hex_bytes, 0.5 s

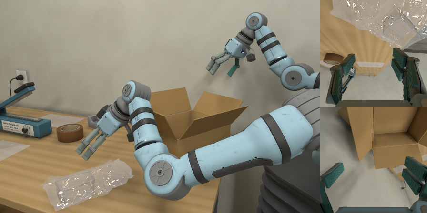R 244 139 974, -44 85 29, -77 -19 -61, 120. L -205 318 669, -62 75 21, -29 3 -96, 81. Camera 449, 0 28 96, 100 -1 0

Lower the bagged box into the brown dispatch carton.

8008018008008008000006CF88F983627A44593078
